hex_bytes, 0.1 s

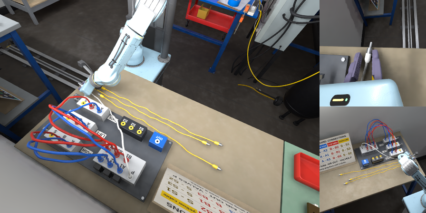R -319 651 555, -77 60 20, 26 0 97, 26. Camera 665, 8 82 56, 100 -9 0

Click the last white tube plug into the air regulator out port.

800800800800800800C68
